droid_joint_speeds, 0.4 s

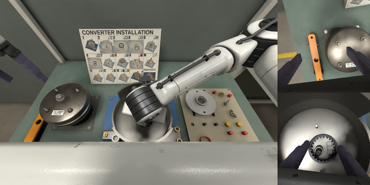R joints 90 11 -103 128 70 -90 134, 301 -27 72, 25 -6 -97, -25 -97 0, 83. L joints 75 77 -56 104 91 -109 25, 399 435 213, 0 0 -100, -1 -100 0, 128. Torso joints 335. Base. Head 0 57. Camera 140 0 516, 54 0 -84, 0 -100 0

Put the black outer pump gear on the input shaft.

[0.00, 0.00, -0.01, 0.00, -0.01, 0.00, 0.00, 0.23, 0.00, 0.00, 0.00, 0.00, 0.00, 0.00, 0.00, 0.00, 0.000, 0.000, 0.000, 0.000, 0.00, 0.00]
